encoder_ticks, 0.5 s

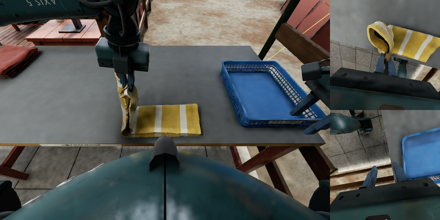R joints 108 90 -92 133 -78 102 -45, 291 -346 960, -1 0 -100, 100 1 -1, 45. L joints 107 30 -93 109 -76 98 -102, 395 105 979, 0 13 -99, 0 -99 -13, 7. Torso joints 321. Base. Head 0 52. Camera 105 0 1242, 62 0 -79, 0 -100 0
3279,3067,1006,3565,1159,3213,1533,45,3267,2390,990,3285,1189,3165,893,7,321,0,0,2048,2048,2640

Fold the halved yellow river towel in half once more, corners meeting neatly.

3281,3066,1007,3564,1161,3215,1533,45,3269,2227,970,3186,1199,3170,950,0,319,0,0,2048,2048,2639
